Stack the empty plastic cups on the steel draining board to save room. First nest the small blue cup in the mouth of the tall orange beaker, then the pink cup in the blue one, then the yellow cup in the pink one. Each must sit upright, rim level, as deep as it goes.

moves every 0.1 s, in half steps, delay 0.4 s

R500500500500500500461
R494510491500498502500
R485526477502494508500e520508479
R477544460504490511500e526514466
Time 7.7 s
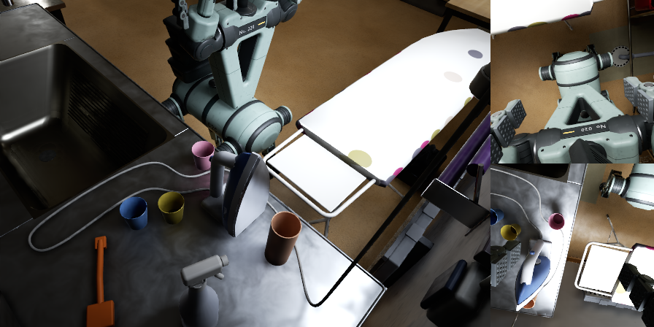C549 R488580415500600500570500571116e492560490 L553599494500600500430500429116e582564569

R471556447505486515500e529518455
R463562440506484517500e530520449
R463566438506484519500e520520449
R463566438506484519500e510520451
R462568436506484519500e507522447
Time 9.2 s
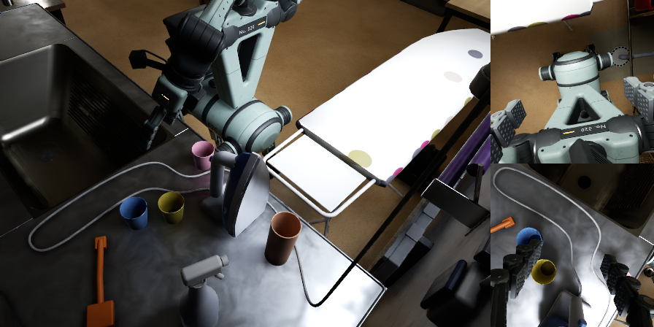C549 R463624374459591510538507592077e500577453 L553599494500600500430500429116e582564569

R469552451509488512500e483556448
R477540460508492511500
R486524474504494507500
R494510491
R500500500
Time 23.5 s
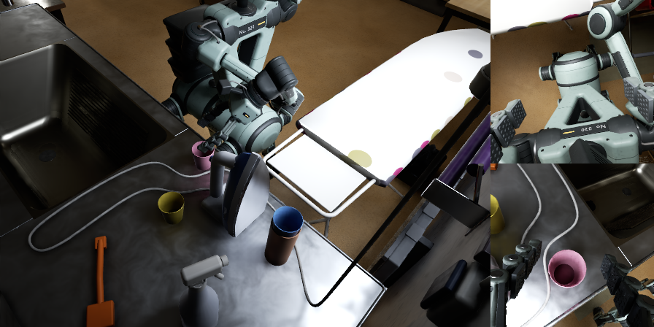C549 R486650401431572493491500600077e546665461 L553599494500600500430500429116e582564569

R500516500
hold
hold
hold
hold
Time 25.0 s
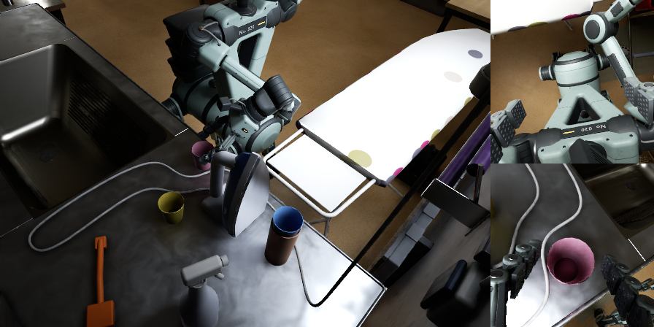C549 R485660401430572494491500600077e545673465 L553599494500600500430500429116e582564569

R500500500500500500495
R500486500500498500500
R496460499
R484434493500492498500
R469418486500482498500
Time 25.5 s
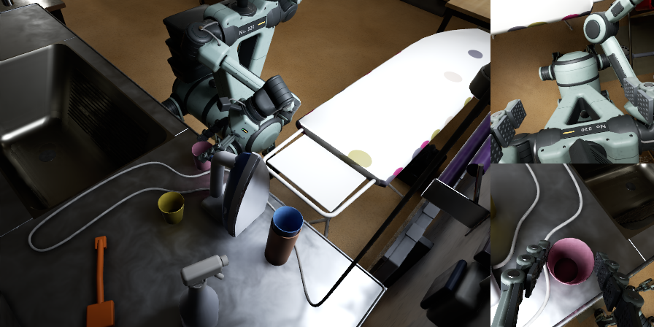C549 R485660400430572493491500600058e545673465 L553599494500600500430500429116e582564569

R459410478500474500500
R457408468498470502500
R464412454498468502500
R473416438500468500500
R484426424500468500500
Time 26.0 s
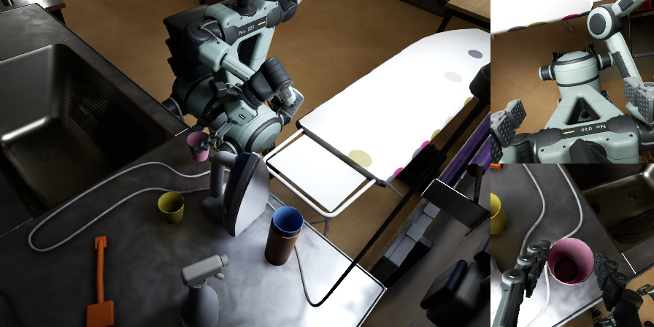C549 R482647399432572489483500599057e546664460 L553599494500600500430500429116e582564569

R498438413498468500500
R513450403496470501500
R524458399496472501500
R532466399498472500500
R539468400498470500500
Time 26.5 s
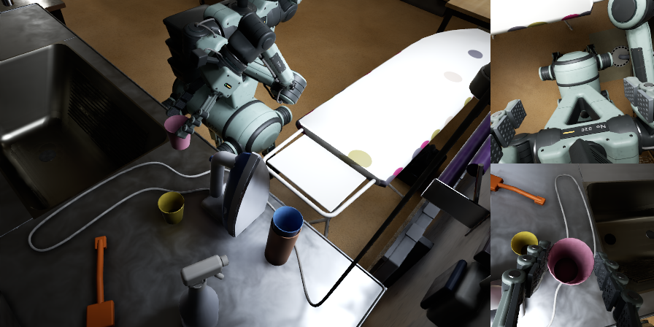C549 R473623384438573470456499590057e542643449 L553599494500600500430500429116e582564569

R545470401498468500500
R551472404498468500500
R559474408498470498500
R565476411498468498500
R575482419498470498500
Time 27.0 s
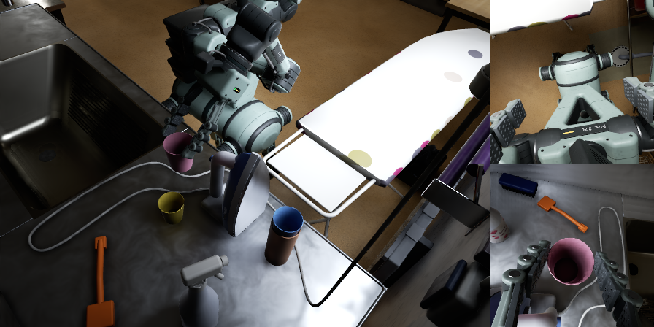C549 R479611358448572455434499575057e533628441 L553599494500600500430500429116e582564569

R588488431498474498500
R599502453498480498500
R602518481
R592526501
R572526512500502500500
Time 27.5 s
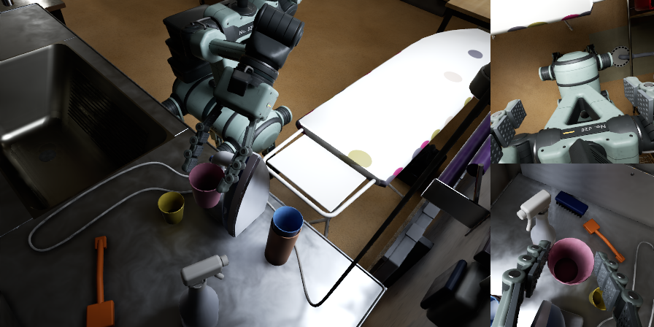C549 R495604333462572442416499554057e519613435 L553599494500600500430500429116e582564569

R544518513500504500500
R518508507
R504504501
hold
hold
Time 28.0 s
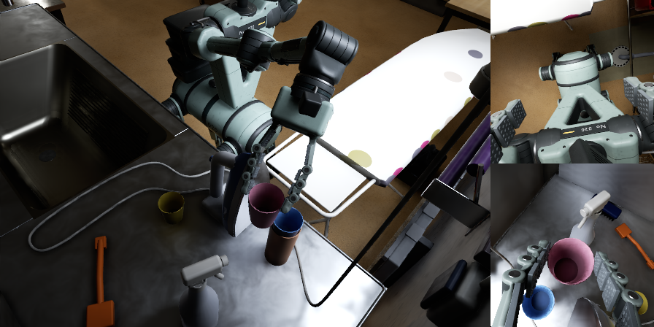C549 R519608329467572439412499547057e515609435 L553599494500600500430500429116e582564569

R521510512500504500500
R541522522500506498500
R551532528500508500500
R543538528502510502500
R526544519
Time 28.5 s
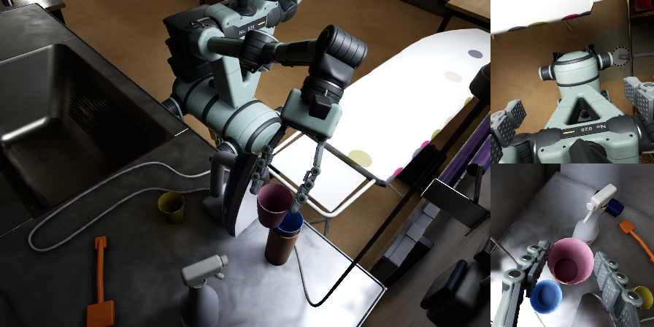C549 R521609329467572439412500548057e516609435 L553599494500600500430500429116e582564569

R510546508500502500500
R502542502
R500534500
R498528500
R500524500
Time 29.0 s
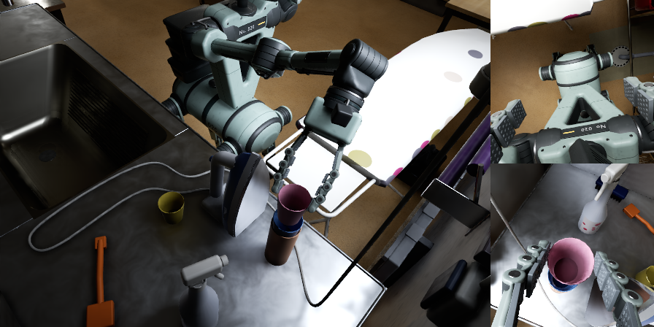C549 R532618336463572442415500553057e527617439 L553599494500600500430500429116e582564569

R500520500
R500516500
hold
R500504500
hold
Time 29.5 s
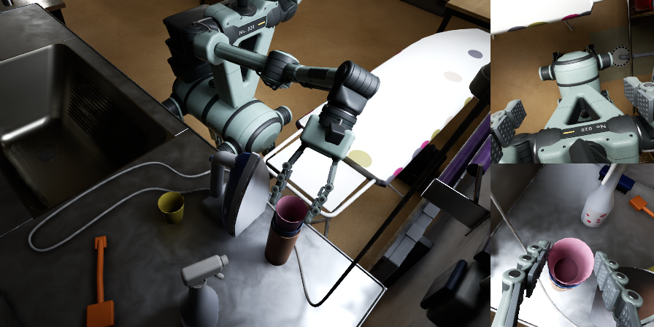C549 R532627336463572441416500554057e533626442 L553599494500600500430500429116e582564569

hold
R500500500
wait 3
R500500498500500500520
hold
R500500500
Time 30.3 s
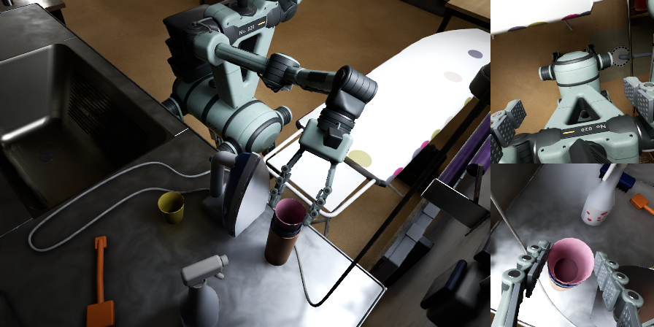C549 R532629336463572441416500554057e534628442 L553599494500600500430500429116e582564569

hold
hold
hold
hold
R499482496500498500500
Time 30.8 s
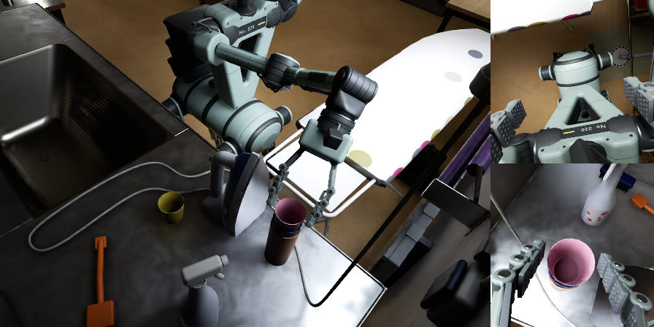C549 R532629336463572442416500554075e534628442 L553599494500600500430500429116e582564569

R496460493500494500500
R485444479502486498500
R474440464502474498500
R450450467502468498500
R430464480504466497500
R416480501505468497500
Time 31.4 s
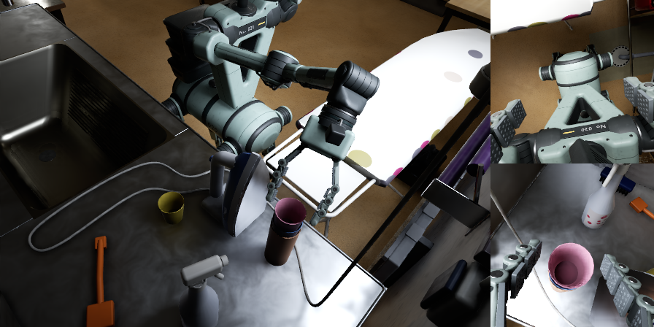C549 R532625335464572441415500552077e532624441 L553599493500600500430500429116e582564569

R408496517506470499500
R408512529506472501500
R409520535506474501500
R414528538506472501500
R417536542506470501500
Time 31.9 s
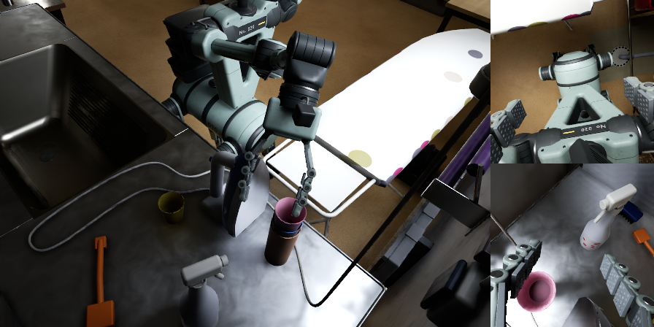C549 R517613330483575436404501526077e526616439 L553599494500600500430500429116e582564569

R423544544506470501500e494504493
R430552545507470503500
R436560548507470503500
R441566549507470503500
R448568545507470503500
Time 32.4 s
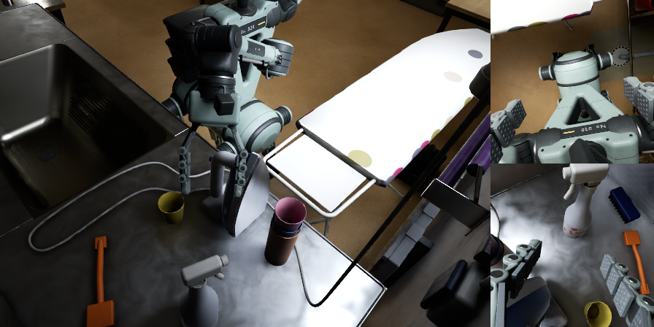C549 R492619339502578437400501499077e528616441 L553599494500600500430500429116e582564569

R456568544504472501500
R465558538504478501500
R473544528502482502500e488500490
R485526517502488502500e491490498
Re496492501
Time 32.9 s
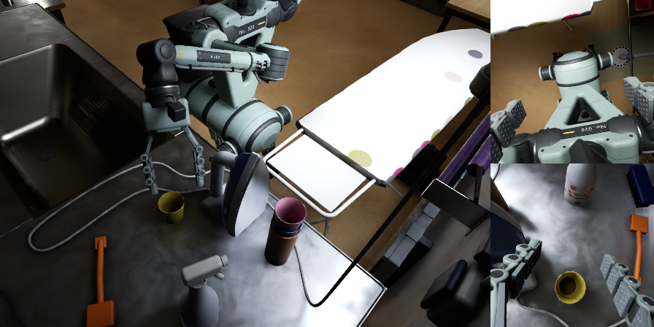C549 R475636352518581444405500470077e525618437 L553599494500600500430500429116e582564569

R500500500
hold
R500502500
R500518500
R502540500
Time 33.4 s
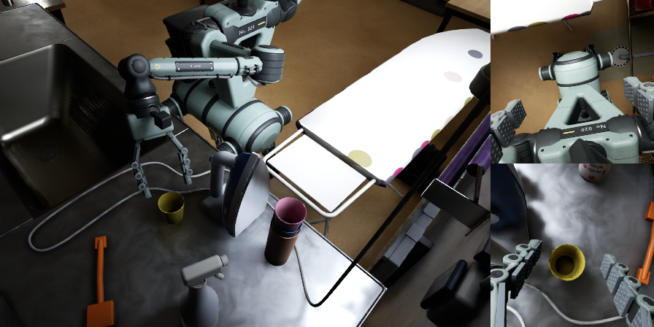C549 R469646359526581448410500456077e522618435 L553599494500600500430500429116e582564569

R502550500
R500546500
R500538502
R500530502
R500518500
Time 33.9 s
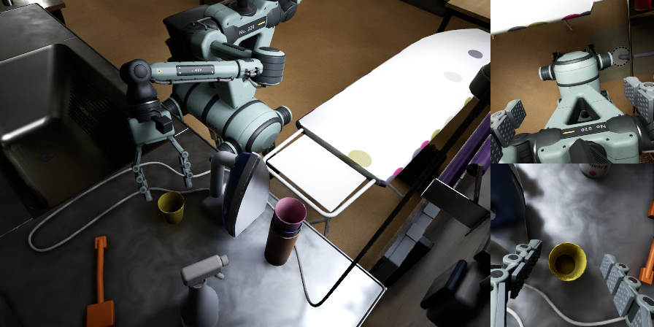C549 R469650359525582448410500457077e523620435 L553599494500600500430500429116e582564569

R500506500
R500500500500502502500
hold
hold
R500500500500500500478
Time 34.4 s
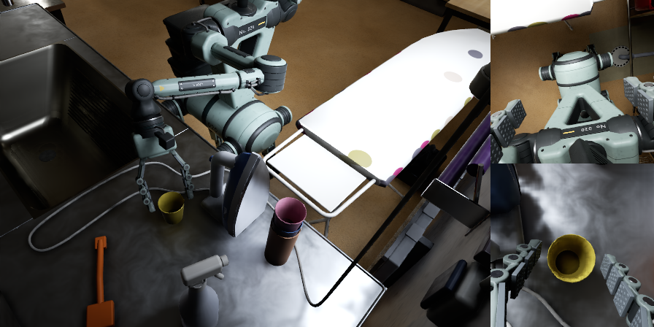C549 R469660359525582448410500457077e525625435 L553599494500600500430500429116e582564569

hold
hold
hold
hold
hold
R500498500500500500496
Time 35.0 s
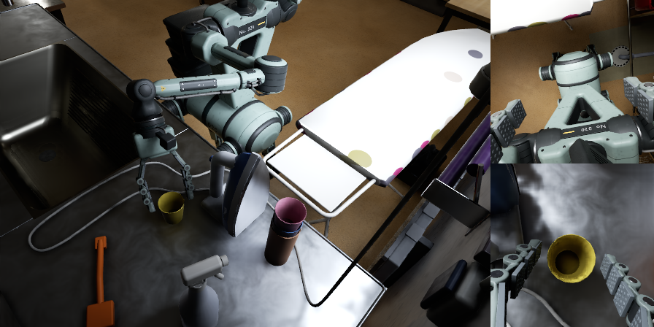C549 R469660359524582448410500457077e525625435 L553599494500600500430500429116e582564569

R502480498
R505458493500498500500
R518442478
R535436460500496498500
R547436449
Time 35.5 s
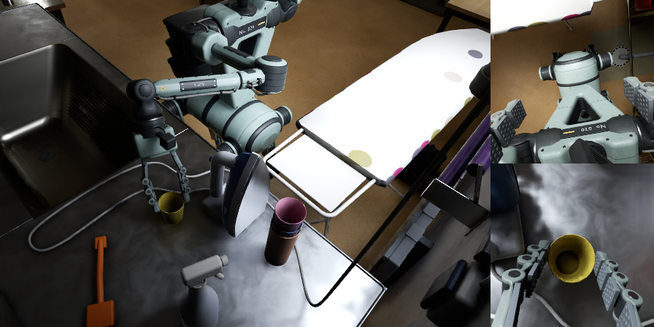C549 R469660359524582448410500457057e525625435 L553599494500600500430500429116e582564569

R549438443500496500500
R553438442500496500500
R555438442498496500500
R556438444498496500500
R557436447498494498500
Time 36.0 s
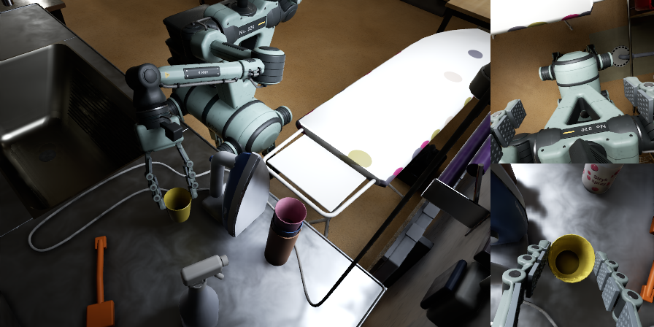C549 R476645351526582449411500455057e522618435 L553599494500600500430500429116e582564569

R561438451498494498500
R566438454498494498500
R570442465498494498500
R573448477498494498500
R565460491498492498500
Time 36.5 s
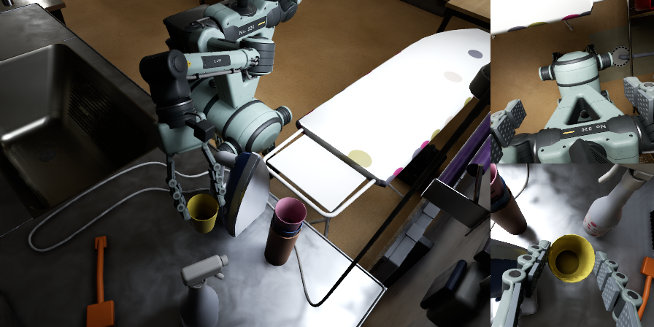C549 R491628336527583451413500451057e514610433 L553599494500600500430500429116e582564569

R553472499497492496500
R531484502
R512494500
hold
hold
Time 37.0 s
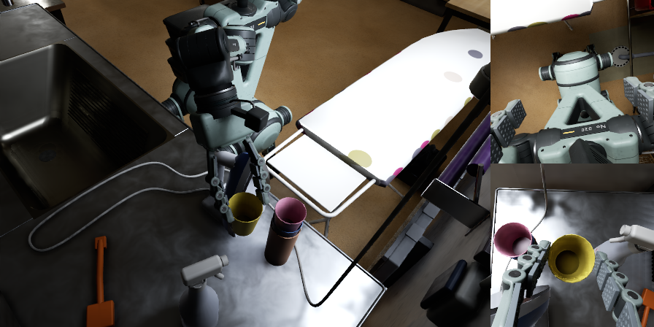C549 R510613328530583453416500446057e502603431 L553599494500600500430500429116e582564569

R520492508500496500500
R544486517498490500500
R561484526498488500500
R561488530500488500500
R551502528500490500500
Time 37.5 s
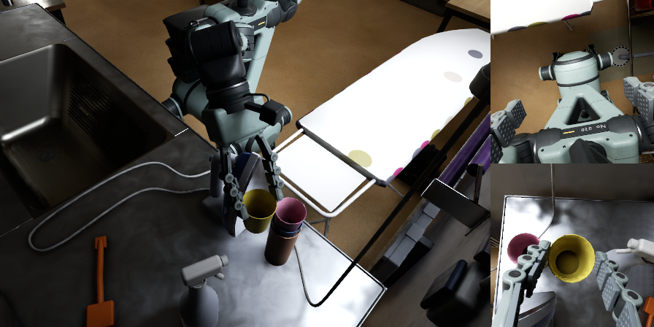C549 R514611328532582453417501445057e502602431 L553599494500600500430500429116e582564569

R537516523500492500500
R521530512
R507536503
R500536500
R500530500502498502500
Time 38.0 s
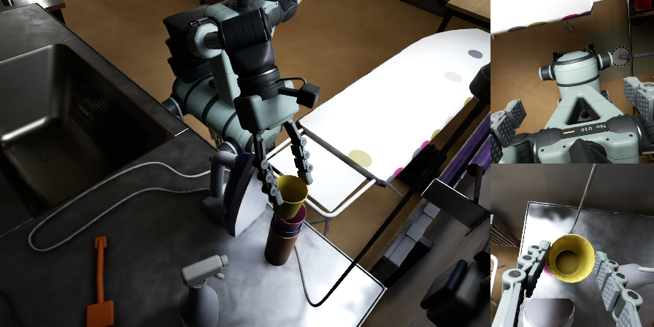C549 R528609335537582455423500437057e510602435 L553599494500600500430500429116e582564569

R498524500
R498520500
R500516500
R500514500
R500510500
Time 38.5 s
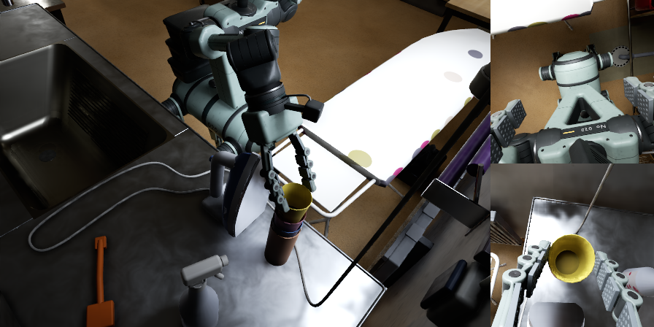C549 R531617336537582457424500435057e518606438 L553599494500600500430500429116e582564569

hold
hold
R500504500500500500520
hold
hold
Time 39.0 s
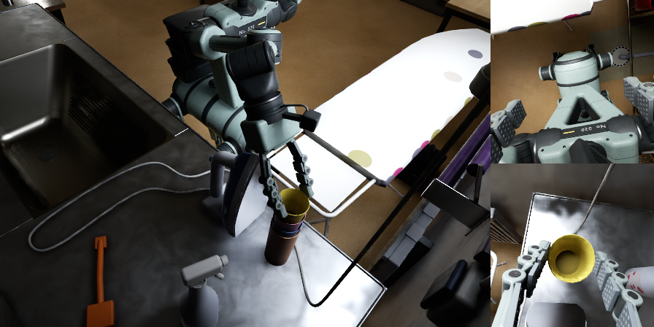C549 R530621336537582457424500435057e520608438 L553599494500600500430500429116e582564569

hold
R500502498
hold
hold
hold
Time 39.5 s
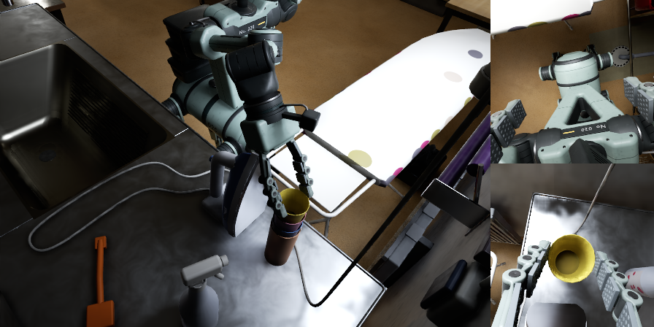C549 R530621336538582456424500435057e520609438 L553599494500600500430500429116e582564569

R500496500
R498480502
R493462507
R480450522
R465448538
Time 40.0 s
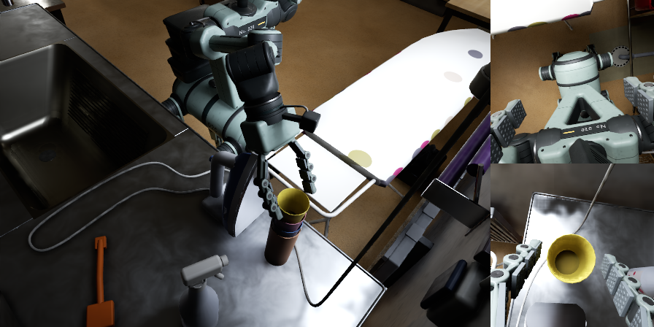C549 R530622336537582457424500435077e520609438 L553599494500600500430500429116e582564569

R460448551
R456450556
R456456554
R455464550
R462472543e501472524
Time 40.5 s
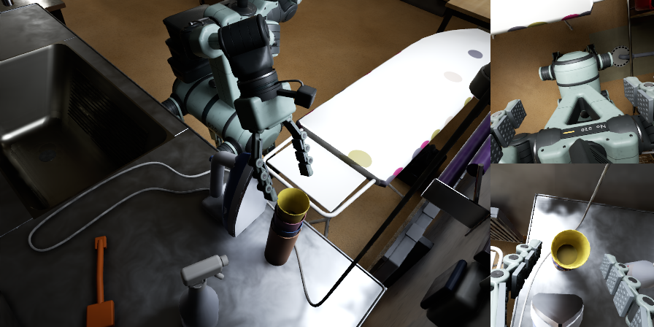C549 R526611341537582457424500435077e518603440 L553599494500600500430500429116e582564569

R472482532e499470525
R487490517e497480517
hold
hold
hold
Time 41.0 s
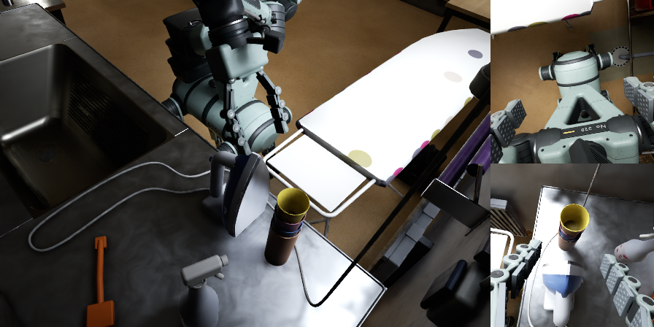C549 R514600355538582456424500435077e520596447 L553599494500600500430500429116e582564569

R498500500
hold
hold
hold
hold
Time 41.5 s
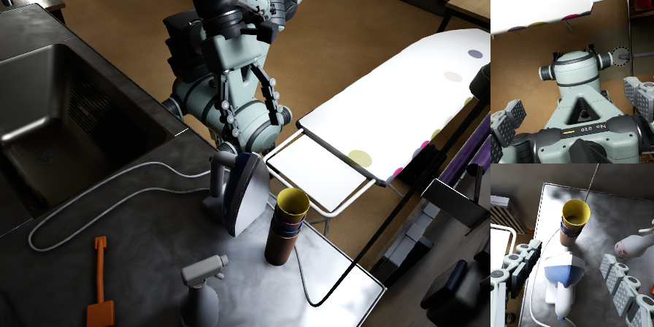C549 R513599357537582457424500435077e520593450 L553599494500600500430500429116e582564569

hold
hold
hold
hold
hold
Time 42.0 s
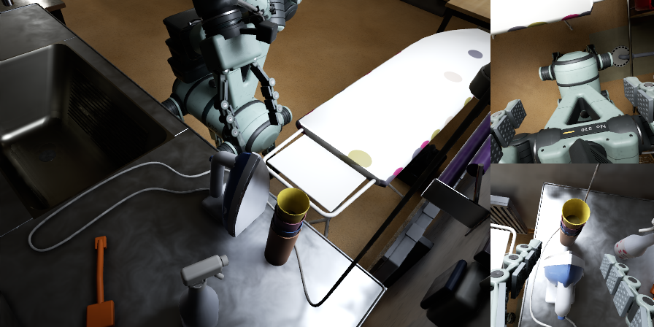C549 R512599357537582457424500435077e520593449 L553599494500600500430500429116e582564569

hold
hold
hold
hold
hold
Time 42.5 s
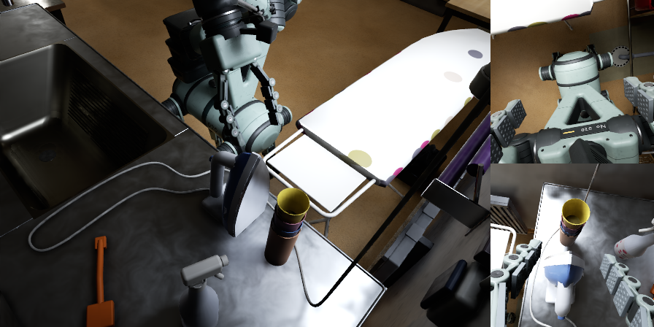C549 R512599357537582457424500435077e520593449 L553599494500600500430500429116e582564569

done
